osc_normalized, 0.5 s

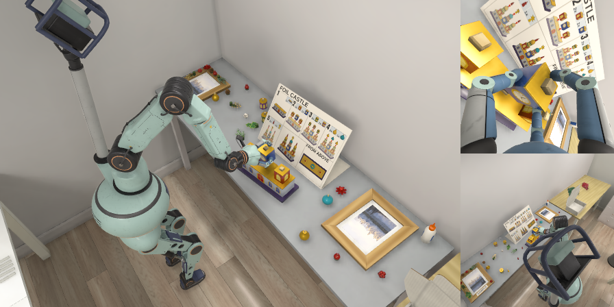R 494 -229 185, 86 12 -49, 37 -82 44, 53, tips 0 -36 146, 28 16 146, -32 17 146. Base. Camera -157 -1135 1474, 30 58 -75, 82 -56 -10

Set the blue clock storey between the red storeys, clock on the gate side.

[-0.027, -0.011, -0.095, 0.000, 0.000, 0.000, 0.45, 0.000, 0.000, 0.000, 0.010, -0.002, 0.000, 0.000, 0.000, 0.000, 0.000, 0.000, 0.000]
